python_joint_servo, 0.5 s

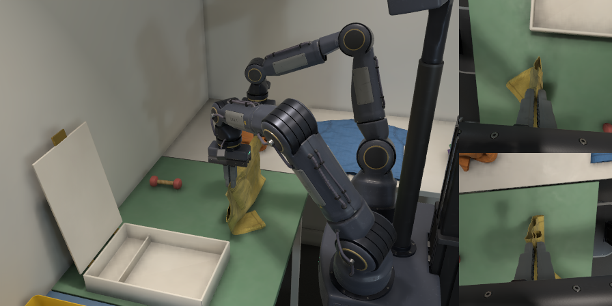R joints 0 16 -4 94 -20 70 -87, 448 -295 195, -1 0 -100, -100 0 1, 4. L joints -22 35 16 87 -26 73 -44, 447 10 196, 0 -1 -100, 100 -1 0, 4. Torso joints 474. Base. Camera 67 1131 984, 28 -82 -50, -95 -30 -3
right.servo_j([-0.004, 0.287, -0.072, 1.643, -0.350, 1.215, -1.515])
right.gripper.move(0.004)
left.servo_j([-0.382, 0.607, 0.271, 1.521, -0.451, 1.274, -0.767])
left.gripper.move(0.004)
torso.move(0.474)
base.move(0.000, 0.000, 0.000)

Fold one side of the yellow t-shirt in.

right.servo_j([0.036, 0.502, -0.077, 1.517, -0.347, 1.112, -1.523])
right.gripper.move(0.006)
left.servo_j([-0.331, 0.787, 0.230, 1.397, -0.501, 1.193, -0.828])
left.gripper.move(0.005)
